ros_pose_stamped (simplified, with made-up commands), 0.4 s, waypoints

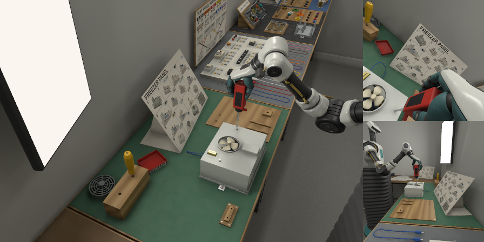R 507 -410 275, -3 -6 -100, 97 -25 -2, 35, tips 15 20 124, 21 70 125, 4 70 125, -12 70 121, -28 67 109. Base. Camera 503 530 927, 18 -74 -64, -98 -21 -3
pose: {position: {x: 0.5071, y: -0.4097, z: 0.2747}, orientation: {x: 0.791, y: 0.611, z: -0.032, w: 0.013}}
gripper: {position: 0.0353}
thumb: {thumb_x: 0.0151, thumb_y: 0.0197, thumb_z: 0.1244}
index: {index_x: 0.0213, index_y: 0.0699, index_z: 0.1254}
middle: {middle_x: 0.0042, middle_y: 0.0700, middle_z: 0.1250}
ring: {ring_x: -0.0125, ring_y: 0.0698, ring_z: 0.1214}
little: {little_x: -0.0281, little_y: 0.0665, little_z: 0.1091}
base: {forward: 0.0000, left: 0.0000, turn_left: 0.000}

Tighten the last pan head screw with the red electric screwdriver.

pose: {position: {x: 0.5059, y: -0.4094, z: 0.2690}, orientation: {x: 0.791, y: 0.611, z: -0.032, w: 0.013}}
gripper: {position: 0.0202}
thumb: {thumb_x: 0.0197, thumb_y: 0.0697, thumb_z: 0.1022}
index: {index_x: 0.0202, index_y: 0.0421, index_z: 0.1144}
middle: {middle_x: 0.0046, middle_y: 0.0543, middle_z: 0.1186}
ring: {ring_x: -0.0125, ring_y: 0.0645, ring_z: 0.1203}
little: {little_x: -0.0280, little_y: 0.0664, little_z: 0.1091}
base: {forward: -0.0002, left: 0.0000, turn_left: 0.000}
